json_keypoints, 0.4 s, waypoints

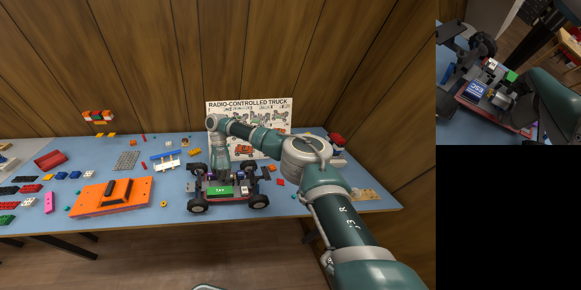R 496 60 888, -1 -7 -100, -96 -28 3, 23, tips 15 20 124, 15 74 125, 7 43 72, -10 40 63, -22 40 57. Base. Camera 136 17 1392, 72 15 -68, 21 -98 0
{"arm": {"points": [497.7, 68.6, 1007.9, 517.2, 65.7, 887.5, 475.6, 53.7, 888.9], "thumb": [15.4, 20.2, 124.5], "index": [14.8, 73.8, 125.2], "middle": [6.6, 43.2, 72.2], "ring": [-9.8, 40.5, 63.5], "little": [-21.9, 40.0, 56.8]}, "base": [0.0, 0.0, 0.000]}

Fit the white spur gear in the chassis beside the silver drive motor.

{"arm": {"points": [498.0, 68.6, 1032.7, 517.7, 65.8, 912.3, 475.6, 53.7, 913.7], "thumb": [15.2, 20.1, 124.4], "index": [14.6, 73.3, 125.2], "middle": [6.6, 43.7, 74.2], "ring": [-9.8, 40.4, 66.1], "little": [-21.5, 39.8, 58.2]}, "base": [0.0, 0.1, 0.000]}
